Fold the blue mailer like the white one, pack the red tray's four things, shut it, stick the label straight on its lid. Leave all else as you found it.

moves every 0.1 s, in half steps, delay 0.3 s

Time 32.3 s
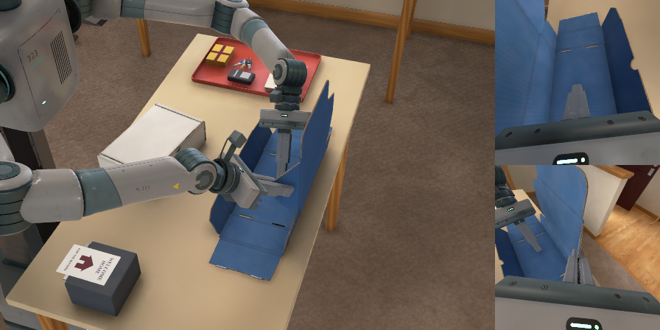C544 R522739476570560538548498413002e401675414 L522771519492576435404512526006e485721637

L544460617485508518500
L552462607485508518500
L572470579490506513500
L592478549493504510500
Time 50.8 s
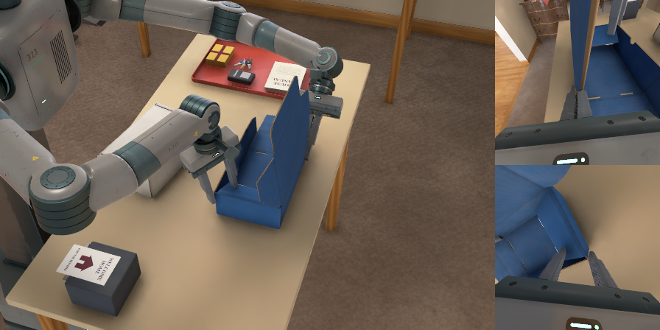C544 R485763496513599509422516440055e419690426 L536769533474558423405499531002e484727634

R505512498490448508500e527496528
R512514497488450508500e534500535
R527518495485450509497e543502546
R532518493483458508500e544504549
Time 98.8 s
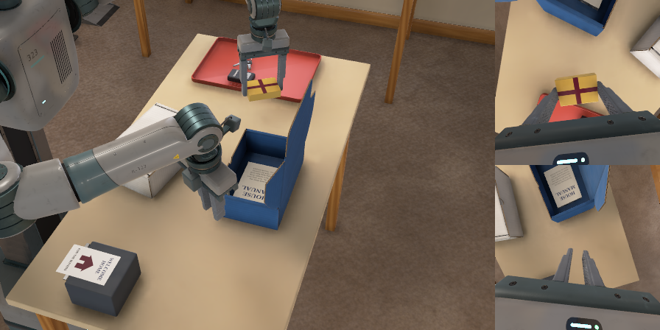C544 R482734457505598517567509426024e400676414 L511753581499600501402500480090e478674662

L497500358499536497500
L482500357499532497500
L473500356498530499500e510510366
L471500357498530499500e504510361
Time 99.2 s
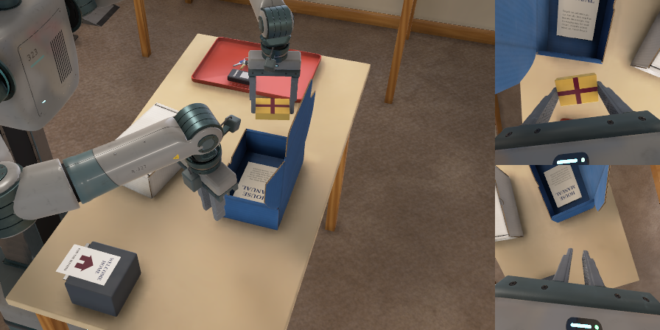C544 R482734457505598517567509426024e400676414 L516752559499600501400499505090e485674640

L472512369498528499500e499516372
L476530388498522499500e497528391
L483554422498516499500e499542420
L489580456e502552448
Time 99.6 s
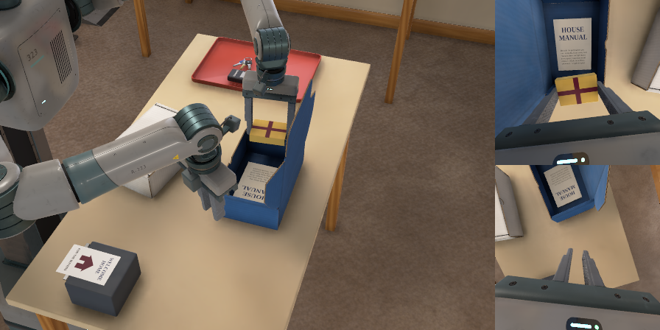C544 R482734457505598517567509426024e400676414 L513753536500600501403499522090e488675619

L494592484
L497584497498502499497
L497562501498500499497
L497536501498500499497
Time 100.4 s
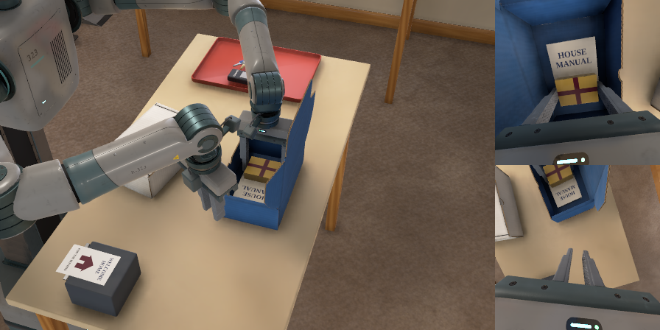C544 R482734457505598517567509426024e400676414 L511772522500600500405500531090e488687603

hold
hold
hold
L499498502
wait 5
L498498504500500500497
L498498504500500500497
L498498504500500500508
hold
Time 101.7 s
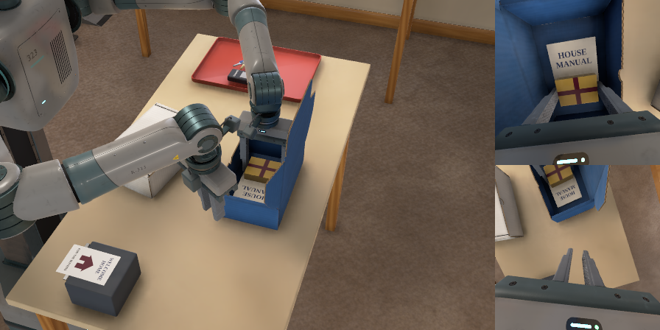C544 R482734457505598517567509426024e400676414 L511772522500600500405500531090e488687603

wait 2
L497488501
L497450501
L499410506
L504392524
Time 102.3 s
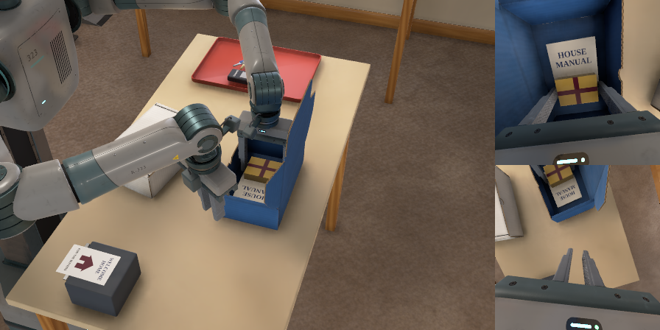C544 R482734457505598517567509426024e400676414 L511772523500600500405500531098e488687603

L508402550e498448543
L516430586e500458577
L519456617e501474604
L525474639e500486621
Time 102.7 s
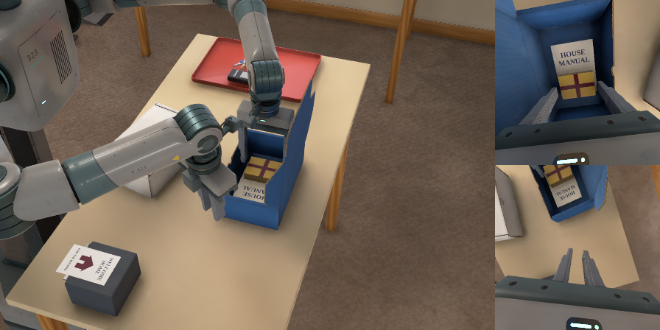C544 R482734457505598517567509426024e400676414 L511762523500600500405500531098e488682605

L524482645e496494625
L521484646500496500500e489494625
L514486643502490501500
L503490638502474501500
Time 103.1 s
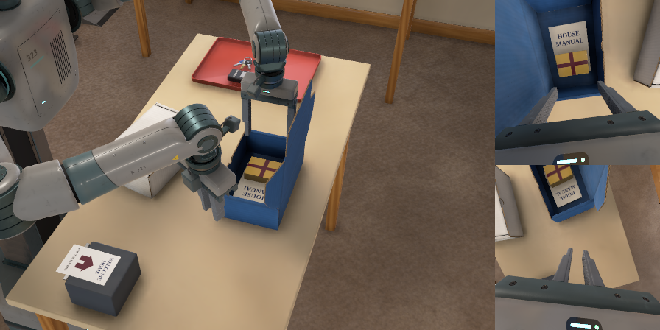C544 R482734457505598517567509426024e400676414 L514753539501600500405501531098e488676620

L490494632502458501497
L475498627500442500500
L464502622500430500497e463496611
L458502621500424500500
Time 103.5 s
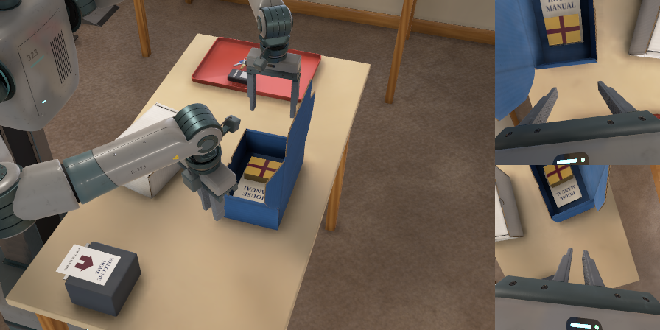C544 R482734457505598517567509426024e400676414 L516751561501600500403501526098e485675640

L457502619501420503497
L455504618501420503500
L457504619501420503497
L455504618500420500500
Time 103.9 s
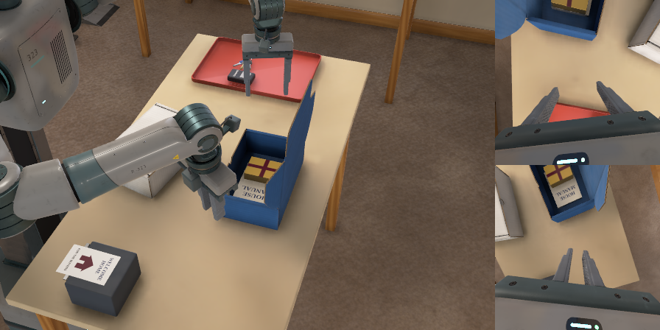C544 R482734457505598517567509426024e400676414 L512751581501600500400501491092e479674660

L455504618500420500497e435514598
L455502618500420500500e429514597
L455502618502420501497e427520592
L455504618502420501500e421522591
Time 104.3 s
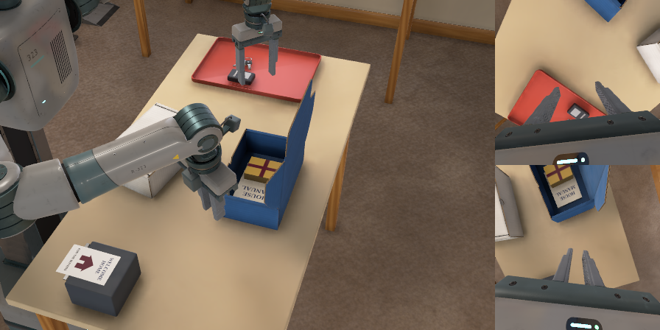C544 R482734457505598517567509426024e400676414 L505752600500600500414500450086e470676677

L459504609502426501497
L470502576499448502500
L481500542499470502497
hold
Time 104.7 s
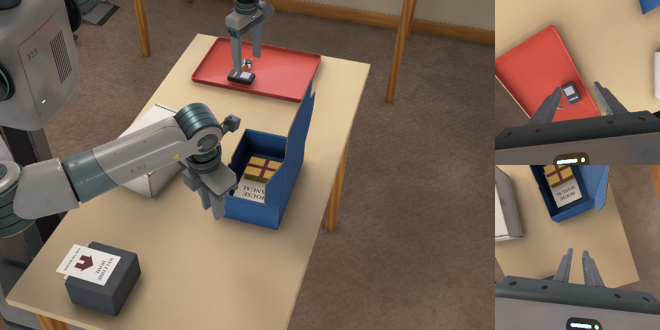C544 R482734457505598517567509426024e400676414 L499752618501600500444500417080e458679693

L497498503502496501497
hold
L497498501502502501497
hold
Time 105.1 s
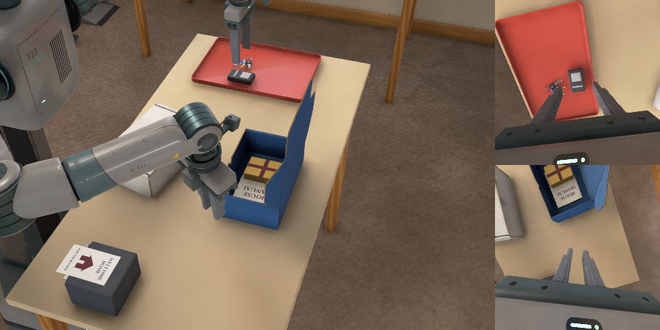C544 R482734457505598517567509426024e400676414 L495753628500600499464499407074e450681701

L498498499500500500496
L498506499
L497540503
L493574506500500500497
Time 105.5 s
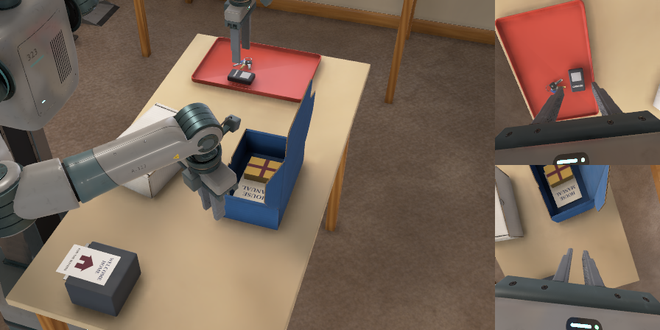C544 R482734457505598517567509426024e400676414 L495753628500600500464500407068e450681701

L493594506500502500497
L493592506
L494582504
L497568503
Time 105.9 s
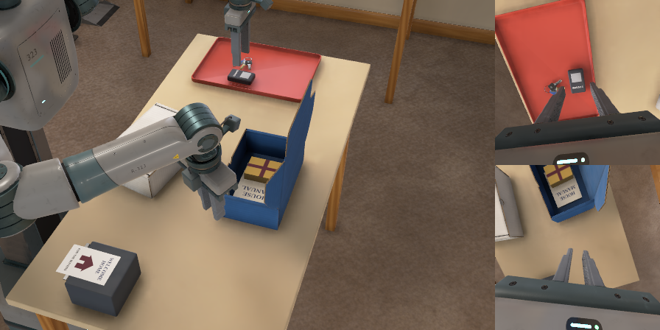C544 R482734457505598517567509426024e400676414 L495758629500600500465500406061e451683701

L498544499e506506496
L498522499e507502494
Le503496497
hold
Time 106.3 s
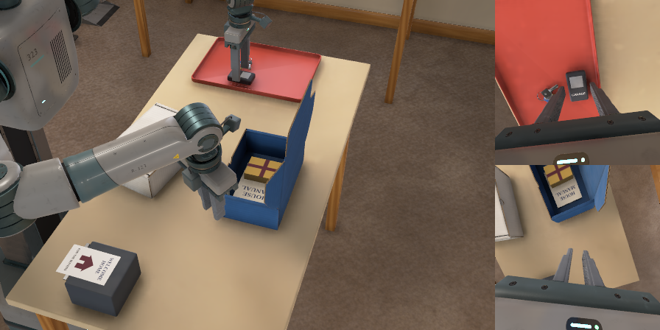C544 R482734457505598517567509426024e400676414 L494772629499600500464500407061e451688701

hold
L498498499501500498497
hold
L498498499500500500497
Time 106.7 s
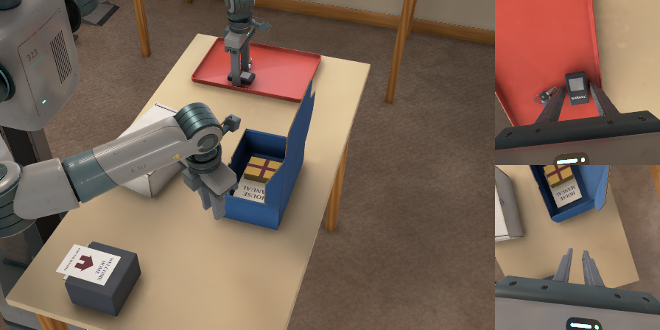C544 R482734457505598517567509426024e400676414 L494775629500600500464500407061e452688700

L498498499500498500497
L498498499500498500497
L498498499500500500497
L497498501500500500497
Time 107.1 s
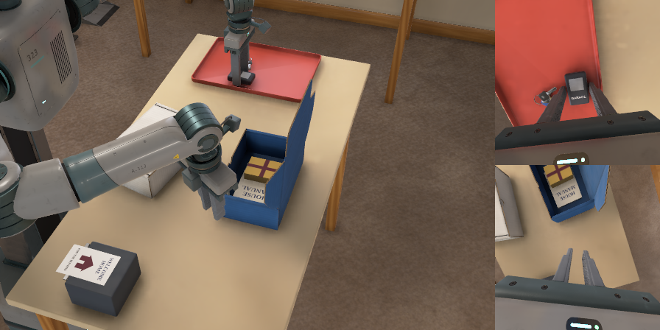C544 R482734457505598517567509426024e400677414 L494775629500600500464500407055e452688700

L497498501500500500497
L497498501500500500497
L498498499500500500497
L498498499500500500497
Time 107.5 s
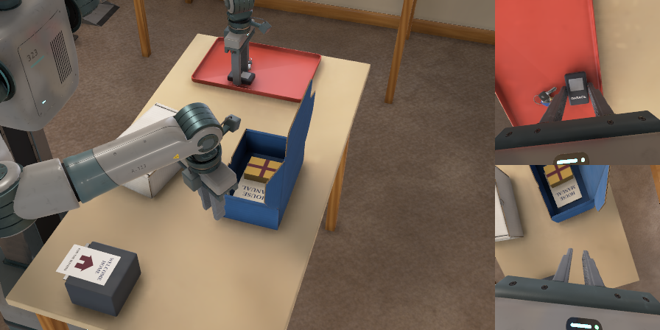C544 R482734457505598517567509426024e400677414 L494775629500600500464500407049e452688700

L498498499500500500497
L498494499500500500497
L498476499500500500497
L498454499500500500497
L498438499500500500497
L497436501500500500497
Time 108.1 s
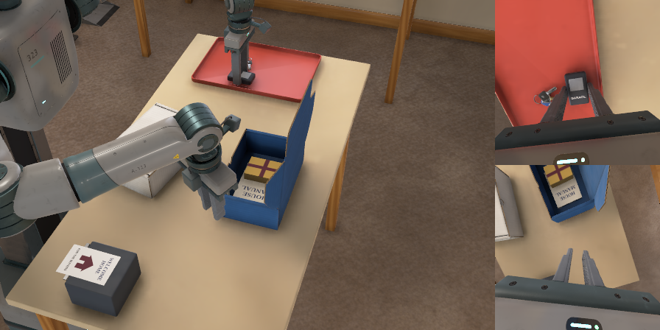C544 R482734457505598517567509426024e400677414 L494775629500600500464500407047e452688700

L498452499500500500497
L497472501500500500497
L497488501500500500497
L497494501500500500497
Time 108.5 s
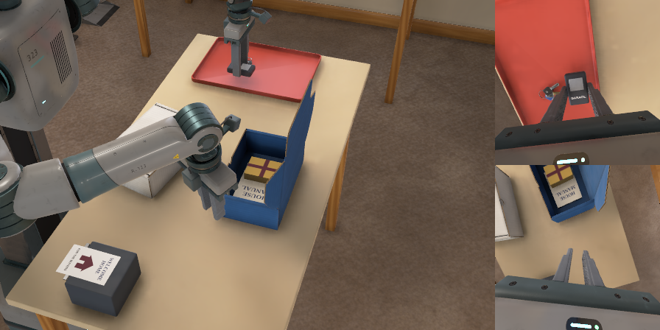C544 R482734457505598517567509426024e400677414 L494766629500600500464500407047e451686701

L498496499500500500497
L498498499500500500497
L502492492500500500497
L512466464500500500497
L524442432501500498497
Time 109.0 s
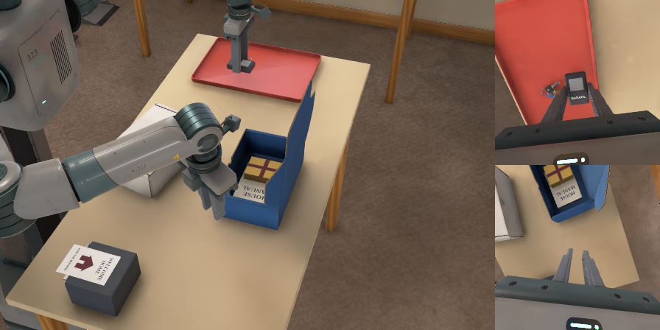C544 R482734457505598517567509426024e400677414 L494764629500600500464500407047e450685701

L535436399501500498497e575448418
L541446382500498500497e583446399
L544464370500498500497
L546480365
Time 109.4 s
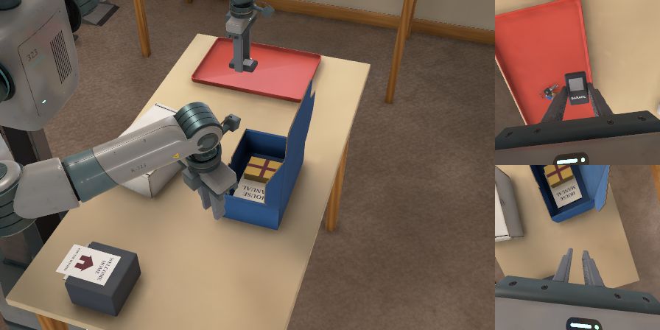C544 R482734457505599517567509426024e400677414 L497759623500600500464500407047e454683698

L546488361498498499500
L547492359
L547492359499498497500
L547494359499498497500e561488361
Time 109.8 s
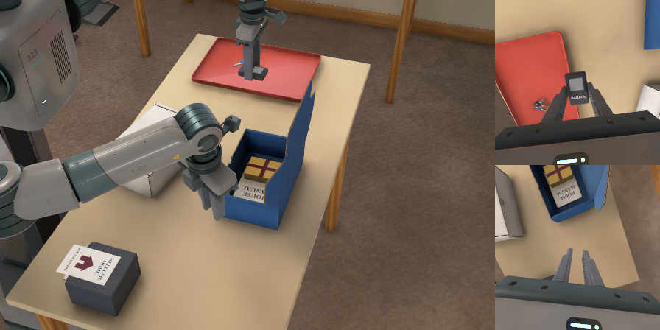C544 R482734457505598517567509426024e400677414 L504754603499600501465500406047e467676682

L544494360e553490359
L540494360498498499497e546492356
L525496360498498499497
L508496358498498499497
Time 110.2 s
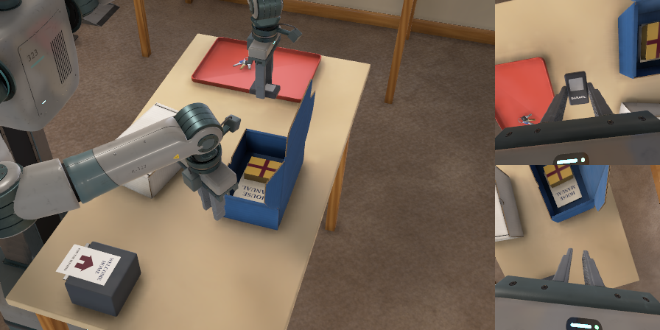C544 R482734457505598517567509426024e400676414 L512753581500600501466500406047e478673661

L490498357499498497497
L478500356499498497497e516502364
L469500356499498497497e509502364
L467500355498498499497e502502360
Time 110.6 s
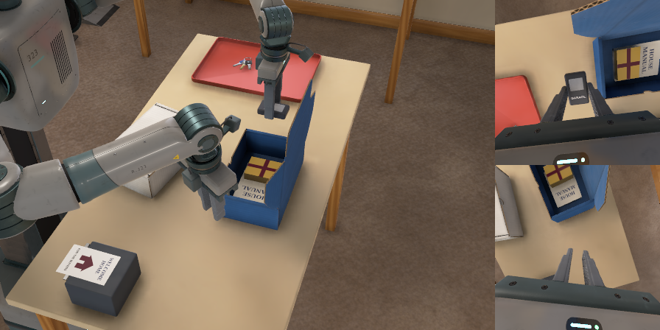C544 R482734457505598517567509426024e400676414 L516752558499600500467500406047e485672639

L464500356498498499497
L466500357498498499497
L466500357
L466506363498500499497
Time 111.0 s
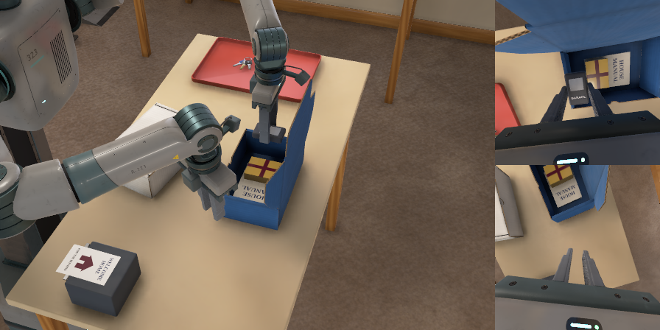C544 R482734457505598517567509426024e400676414 L512753535500600501468501405047e487672618

L470522383498500499497e476528379
L477546410498500499497
L487574448
L494590475
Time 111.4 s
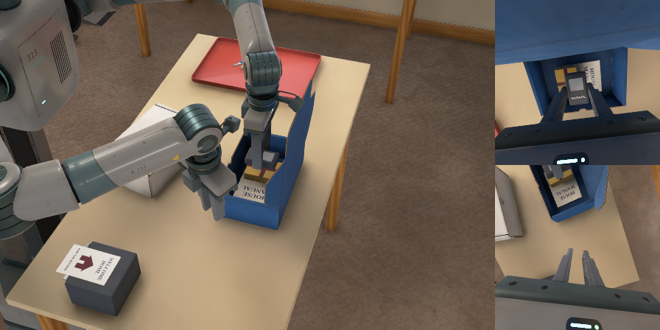C544 R482734457505598517567509426024e400676414 L507753512500600501469500405047e485674596

L496590494
L499574502
L498546504
hold
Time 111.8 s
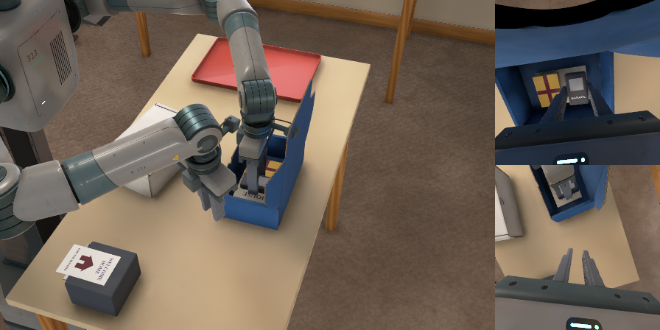C544 R482734457505598517567509426024e400676414 L505765503500600500469500405047e483681585

hold
hold
hold
L499498502
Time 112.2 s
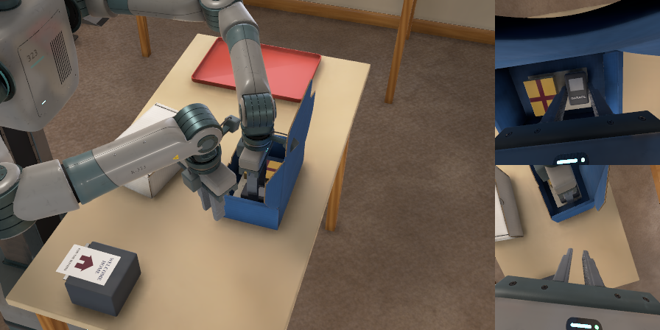C544 R482734457505598517567509426024e400676414 L505772503500600500469500405048e484687584

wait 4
L498498504500500500497
L498498504500500500497
L498498504500500500497
L499498502500500500513
hold
L499496502
L497466503
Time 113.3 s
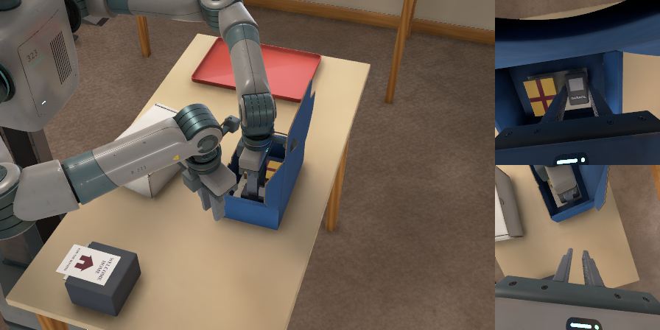C544 R482734457505598517567509426024e400676414 L505772503500600500469500405047e484687584

L497422503
L501396518
L506394540e503440532
L514420575
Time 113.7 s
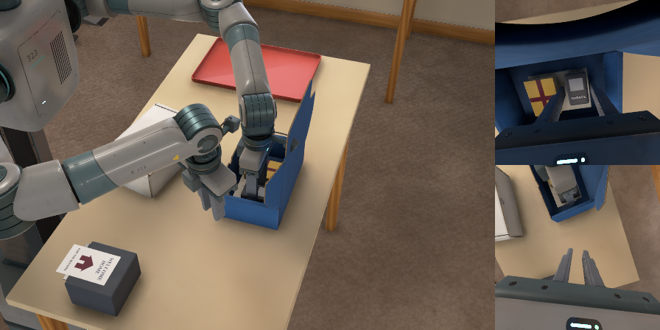C544 R482734457505598517567509426024e400676414 L505772503500600500469500405060e483686584

L523448609
L527472633
L530482646e519484627
L529486648e513490631
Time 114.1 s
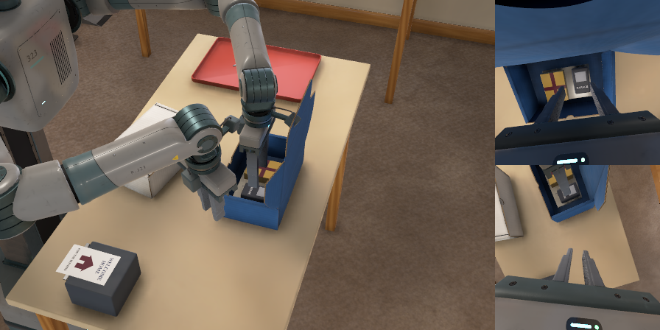C544 R482734457505598517567509426024e400676414 L506756508500600500469500405060e484677590

L529488649e505488628
L529488649
L530488650
L525490652502506501500
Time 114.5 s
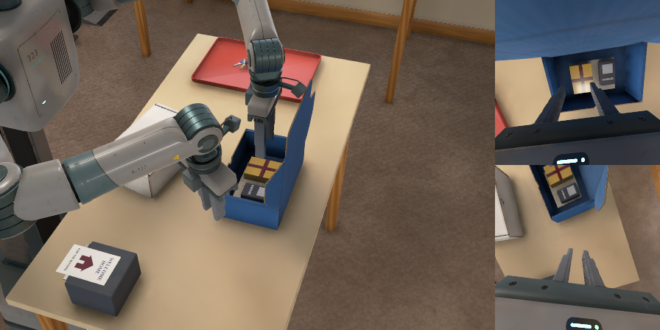C544 R482734457505598517567509426024e400676414 L511753529500600500469500405060e487673611

L517492651502516501513e481504628
L502494650502532501500e475504627
L487498650502550501500e466506632
L473500650500564500500
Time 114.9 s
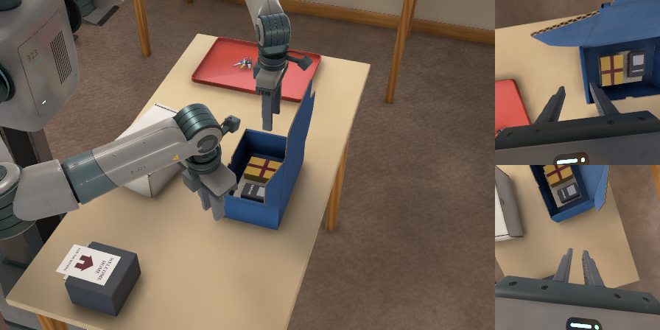C544 R482734457505598517567509426024e400676414 L516751553500600500468500405060e486673632

L467502650500572500500
L463502648500576500500
L463502648502578501500
L461504647502578501500e434526621
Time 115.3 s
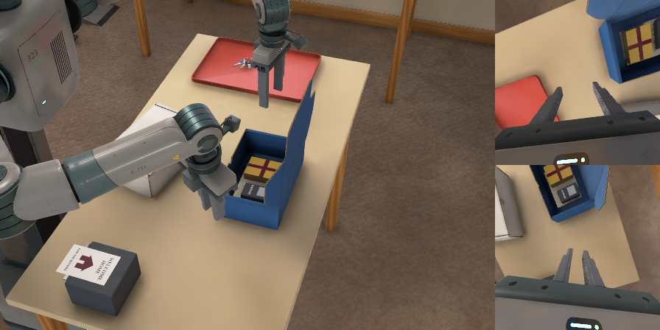C544 R482734457505598517567509426024e400677414 L515751576500600500448500415073e481673654

L461504649502578501500e427526616
L461504647502578501500e420526613
L461504649502578501500e413530610
L461504647502578501500e405532606
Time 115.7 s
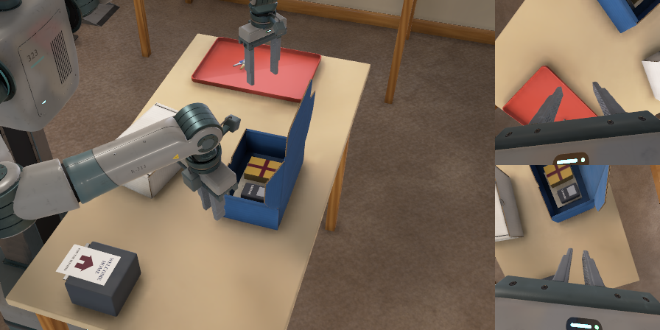C544 R482734457505598517567509426024e400677414 L510751600501600500417500444073e471678676

L461502647500580500500
L461502647500580500500
L462502645502578501500
L469502616502562501500
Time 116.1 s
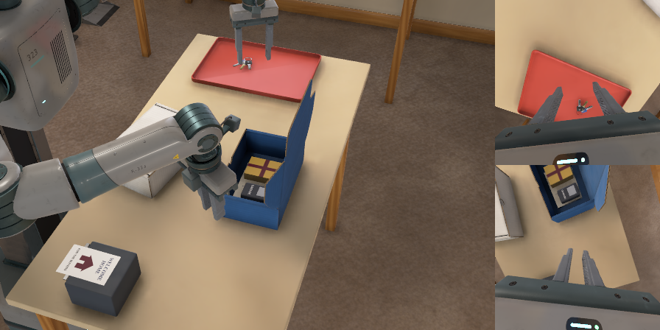C544 R482734457505598517567509426024e400676414 L504752623500600500401500483073e457682695

L479500570
hold
L497498507
hold
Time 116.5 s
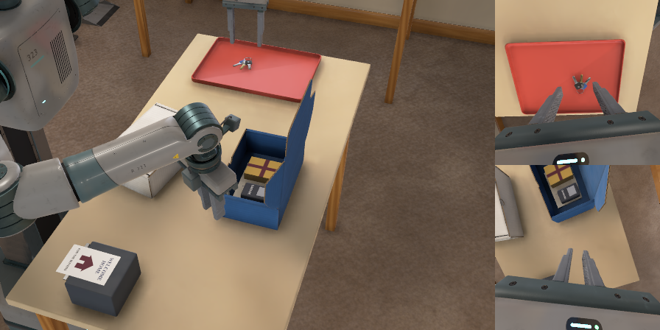C544 R482734457505598517567509426024e400677414 L498753646500600499403500524073e440688709

hold
L499538502500504500500
L501576503500506500497
L503600503
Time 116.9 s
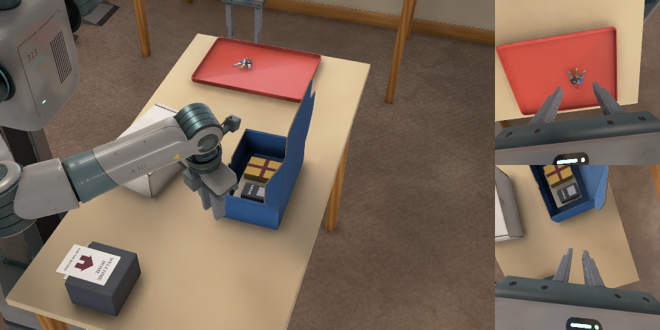C544 R482734457505598517567509426024e400677414 L497753650500600500405500532073e438690711

L502598501500504500500
L500586500e510510493
L498572499
L498548499
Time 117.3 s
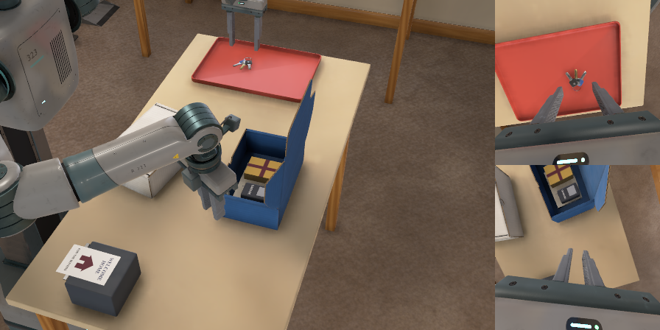C544 R482734457505598517567509426024e400677414 L497762650499600500406499534070e438692711

hold
hold
hold
hold
